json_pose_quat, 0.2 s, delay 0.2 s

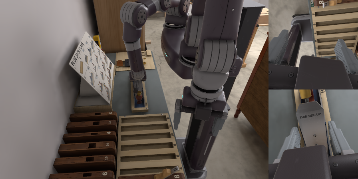R 276 -137 91, 0 -71 -71, -100 0 1, 57. L 131 444 322, 0 -1 -100, 96 -28 0, 94. Base. Camera 296 759 716, 1 -79 -62, -100 3 -5
{"right": {"position": [0.276, -0.137, 0.091], "rotation": [0.272, 0.655, -0.652, 0.268], "gripper": 0.057}, "left": {"position": [0.131, 0.444, 0.322], "rotation": [0.005, 0.799, 0.601, -0.003], "gripper": 0.094}, "base": [0.000, 0.000, 0.000]}

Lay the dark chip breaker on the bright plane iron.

{"right": {"position": [0.278, -0.127, 0.122], "rotation": [0.272, 0.655, -0.653, 0.268]}, "left": {"position": [0.131, 0.445, 0.322], "rotation": [0.005, 0.799, 0.601, -0.002]}}
